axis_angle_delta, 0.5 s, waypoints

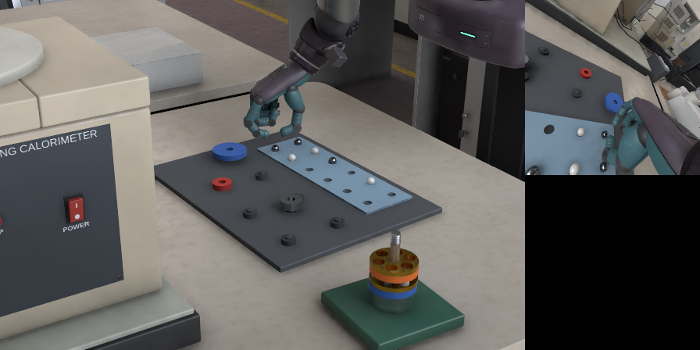R 385 -132 35, 0 1 -100, 96 -29 0, 9, tips 17 30 107, 18 64 108, 6 44 74, -10 40 66, -21 39 59. Base. Camera 1063 1104 631, -42 -80 -43, -88 47 -1

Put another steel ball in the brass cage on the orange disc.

position: 0.1 0.1 -1.4; rotation: -0.36 -0.19 -0.91 0.4; gripper: 1.0; thumb: 0.0 -0.1 0.0; index: 0.0 -0.1 -0.1; middle: 0.0 0.0 0.0; ring: -0.1 0.0 0.0; little: 0.0 0.0 0.0
base: 0.0 0.0 0.0
